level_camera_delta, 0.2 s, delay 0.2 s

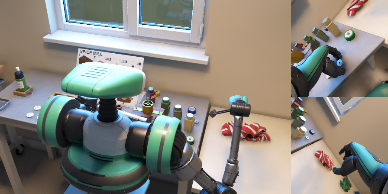R 398 813 1060, 32 89 32, 0 -34 94, 36, tips 15 12 124, 15 82 126, 6 44 74, -10 40 66, -21 39 60. L 100 1049 1115, 0 100 0, -55 0 -84, 40, tips 15 -20 124, 24 -75 125, 6 -75 125, -10 -40 66, -21 -39 60. Base. Camera 1064, 0 57 83, 100 0 0

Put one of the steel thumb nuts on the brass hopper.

R500500500500500500501t500499500m500500500l500500500 L500496501500500500488t500493500i500507500m500507500r499500500l500499500 B500500500
